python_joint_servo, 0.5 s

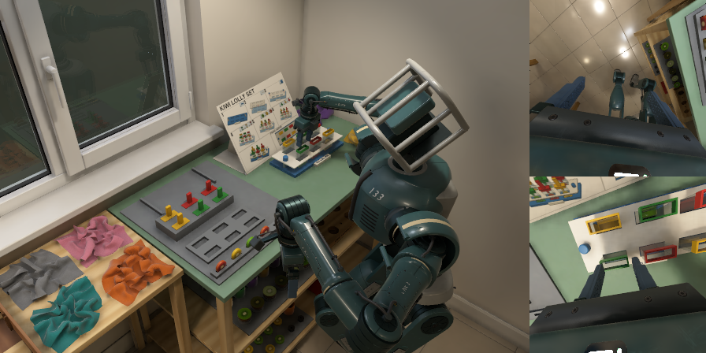R joints 101 123 -94 111 -97 92 35, 206 -596 125, 7 -8 -99, -73 -69 0, 49. L joints 105 54 -81 120 109 -103 69, 362 206 249, 0 0 -100, 0 -100 0, 110. Torso joints 372. Base. Camera 485 976 1136, -6 -80 -60, -100 7 0
right.servo_j([1.757, 2.142, -1.640, 1.943, -1.696, 1.601, 0.610])
right.gripper.move(0.049)
left.servo_j([1.833, 0.948, -1.417, 2.097, 1.895, -1.805, 1.201])
left.gripper.move(0.110)
torso.move(0.372)
base.move(0.000, 0.000, 0.000)

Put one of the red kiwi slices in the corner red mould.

right.servo_j([1.726, 1.940, -1.689, 2.144, -1.604, 1.621, 1.014])
left.servo_j([1.836, 0.947, -1.415, 2.095, 1.898, -1.808, 1.200])
torso.move(0.371)
